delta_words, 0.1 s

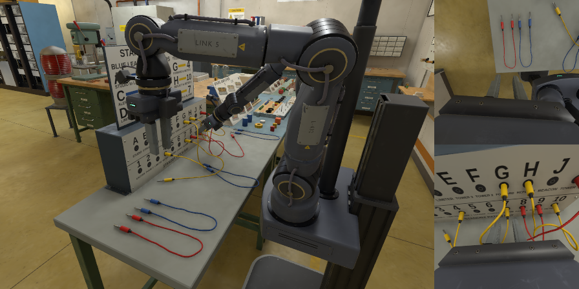R -77 410 1010, -67 67 32, 43 1 90, 26. L -126 231 480, 0 100 0, 56 0 83, 26. Base. Camera 544, 0 43 90, 100 -1 0

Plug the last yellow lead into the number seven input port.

R right 24 up 32 near 28 ccw 1 tipright 1 L right 0 tipaway 0 B500500500
